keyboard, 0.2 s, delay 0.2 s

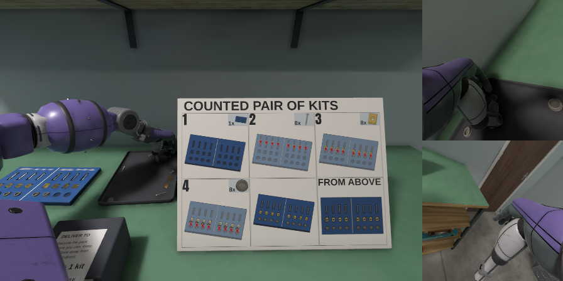R 424 130 -230, 12 98 12, 69 -17 70, 96, tips 15 -12 123, 21 106 124, 4 106 125, -13 107 122. L -149 367 603, 9 99 13, -59 16 -79, 12, tips 17 -28 106, 18 -67 108, 6 -44 74, -10 -40 66. Base. Head 45 27. Camera 369, 0 45 89, 100 0 0

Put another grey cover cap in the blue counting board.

L> x7 thumb 0 -3 0 index 1 4 0
